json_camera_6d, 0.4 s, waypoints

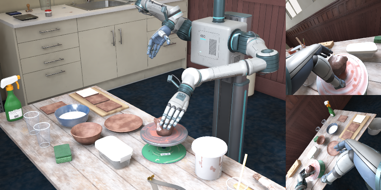R 74 -224 1756, 5 76 -65, -80 42 43, 93, tips 15 -10 122, 21 103 119, 4 105 123, -13 105 119, -28 101 98. L 93 107 1498, -38 89 26, 27 -16 95, 93, tips 15 10 122, 21 -104 119, 4 -105 123, -13 -106 119, -28 -102 98. Camera 840, -3 -92 -40
{"right": {"position": [0.074, -0.224, 1.756], "rotation": [-0.601, -0.496, -0.626, -0.797, 0.424, 0.430], "gripper": 0.093, "thumb": [0.015, -0.010, 0.122], "index": [0.021, 0.103, 0.119], "middle": [0.004, 0.105, 0.123], "ring": [-0.013, 0.105, 0.119], "little": [-0.028, 0.101, 0.098]}, "left": {"position": [0.093, 0.107, 1.498], "rotation": [-0.881, -0.436, 0.182, 0.274, -0.158, 0.949], "gripper": 0.093, "thumb": [0.015, 0.010, 0.122], "index": [0.021, -0.104, 0.119], "middle": [0.004, -0.105, 0.123], "ring": [-0.013, -0.106, 0.119], "little": [-0.028, -0.102, 0.098]}}

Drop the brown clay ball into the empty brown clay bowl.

{"right": {"position": [0.074, -0.225, 1.756], "rotation": [-0.601, -0.496, -0.626, -0.797, 0.425, 0.429], "gripper": 0.093, "thumb": [0.015, -0.010, 0.122], "index": [0.021, 0.103, 0.119], "middle": [0.004, 0.105, 0.123], "ring": [-0.013, 0.105, 0.119], "little": [-0.028, 0.101, 0.098]}, "left": {"position": [0.085, 0.121, 1.500], "rotation": [-0.881, -0.436, 0.181, 0.272, -0.156, 0.950], "gripper": 0.093, "thumb": [0.015, 0.010, 0.122], "index": [0.021, -0.104, 0.119], "middle": [0.004, -0.106, 0.123], "ring": [-0.012, -0.105, 0.120], "little": [-0.028, -0.102, 0.098]}}
